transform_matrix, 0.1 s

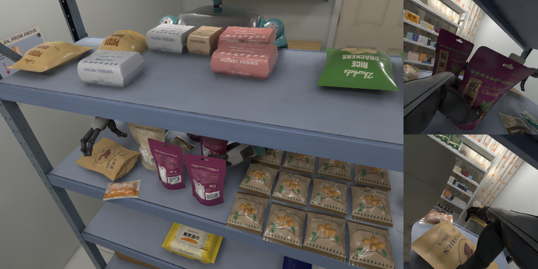R 663 -201 1214, 26 18 -95, 96 -15 23, 96, tips 16 -36 106, 21 130 107, 4 130 108. L 567 155 1186, -15 -90 -41, -99 17 0, 21, tips 15 -28 124, 21 -62 125, 4 -66 125. Base. Camera 1222 414 1814, -72 -33 -61, -36 93 -8
right matrix: 0.103 0.960 0.259 0.663 0.971 -0.154 0.182 -0.201 0.215 0.233 -0.949 1.214; gripper: 0.096; thumb: 0.016 -0.036 0.106; index: 0.021 0.130 0.107; middle: 0.004 0.130 0.108
left matrix: -0.066 -0.986 -0.154 0.567 -0.406 0.167 -0.898 0.155 0.912 0.003 -0.411 1.186; gripper: 0.021; thumb: 0.015 -0.028 0.124; index: 0.021 -0.062 0.125; middle: 0.004 -0.066 0.125
base: 0.000 0.000 0.000

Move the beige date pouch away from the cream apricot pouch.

right matrix: 0.184 0.951 0.249 0.664 0.959 -0.229 0.164 -0.200 0.213 0.209 -0.954 1.196; thumb: 0.015 -0.036 0.107; middle: 0.004 0.131 0.108
left matrix: -0.066 -0.986 -0.154 0.562 -0.406 0.167 -0.898 0.157 0.911 0.003 -0.412 1.190; gripper: 0.006; thumb: 0.016 -0.032 0.123; index: 0.021 -0.061 0.124; middle: 0.004 -0.063 0.125
